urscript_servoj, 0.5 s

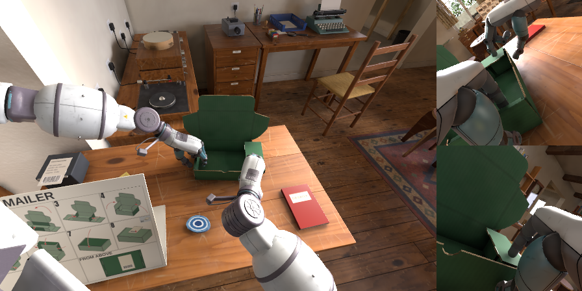R joints 43 18 -64 118 -37 -75 64, 595 120 847, 57 7 -82, 82 8 57, 28, tips 21 25 153, 22 92 154, 9 54 93. L joints 101 81 -112 114 -60 23 118, 537 329 825, 9 -15 -99, -46 87 -17, 15, tips 21 -32 153, 23 -84 155, 8 -51 89. Torso joints 479. Base. Head 29 48. Camera 181 37 1439, 58 32 -75, 48 -88 0
servoj([0.7504, 0.3128, -1.1241, 2.0597, -0.6425, -1.3032, 1.1213]) # right
rq_move(196) # right
set_thumb([0.021, 0.025, 0.153]) # right
set_index([0.022, 0.092, 0.154]) # right
set_middle([0.009, 0.054, 0.093]) # right
servoj([1.7708, 1.4103, -1.9546, 1.9883, -1.0393, 0.4089, 2.0559]) # left
rq_move(224) # left
set_thumb([0.021, -0.032, 0.153]) # left
set_index([0.023, -0.084, 0.155]) # left
set_middle([0.008, -0.051, 0.089]) # left
set_torso([0.479])
set_base([0.000, 0.000, 0.0000])
set_head([0.4984, 0.8465])

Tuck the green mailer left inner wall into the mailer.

servoj([0.7533, 0.3098, -1.1194, 2.0472, -0.6169, -1.3093, 1.1129]) # right
rq_move(229) # right
set_thumb([0.021, 0.025, 0.154]) # right
set_index([0.022, 0.081, 0.153]) # right
servoj([1.7749, 1.4105, -1.9458, 1.9881, -1.0348, 0.4316, 2.0700]) # left
rq_move(215) # left
set_index([0.023, -0.083, 0.154]) # left
set_middle([0.008, -0.060, 0.106]) # left
set_base([0.000, 0.000, -0.0004])
set_head([0.4956, 0.8443])
